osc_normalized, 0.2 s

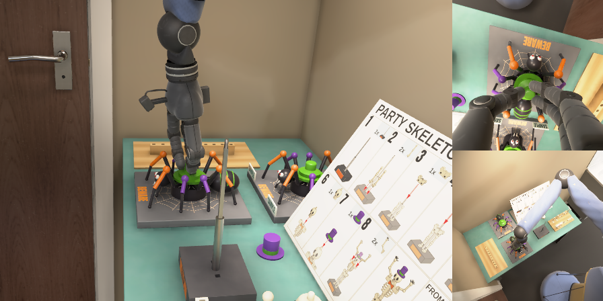R 689 -248 891, 14 -3 -99, 52 85 4, 9, tips 0 -16 176, 15 12 177, -15 19 177. Base. Camera 20 -826 1276, 75 55 -37, 61 -79 8

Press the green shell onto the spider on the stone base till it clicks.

[-0.001, -0.003, -0.031, 0.000, 0.000, 0.000, 1.00, 0.000, 0.000, 0.000, 0.000, 0.000, 0.000, 0.000, 0.000, 0.000, 0.000, 0.000, 0.000]
